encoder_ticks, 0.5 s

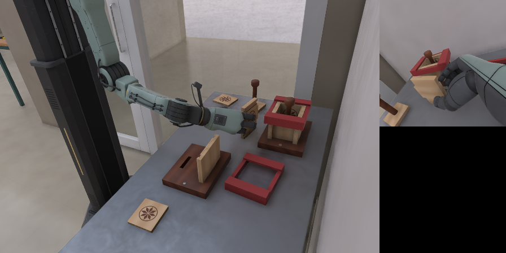R joints 16 4 85 62 -56 -6, 628 69 92, 17 83 -53, 98 -19 2, 42, tips 19 27 149, 31 88 150, 8 88 150, -14 48 80. Torso joints 751. Base. Camera 878 -772 635, -41 73 -54, 89 44 -9
2227,2088,3012,2750,1411,1980,42,19,27,149,31,88,150,8,88,150,-14,48,80,751,0,0,2048

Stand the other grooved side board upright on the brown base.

2200,2077,2993,2762,1476,2001,29,19,30,149,31,81,150,8,82,150,-14,48,79,751,0,0,2048
